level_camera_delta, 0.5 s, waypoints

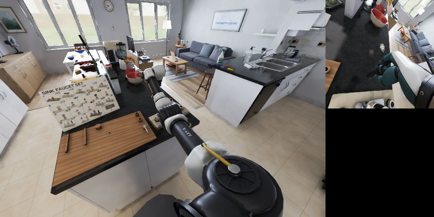R -60 431 743, 0 100 0, -21 0 98, 15, tips 15 30 124, 24 60 125, 6 60 125, -10 42 56, -22 42 51. Base. Head -42 38. Camera 624, 0 63 78, 100 0 0

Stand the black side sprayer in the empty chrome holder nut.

R628512502500500500485t503527490i497486495m500487494r500500500l501499500 B500500500
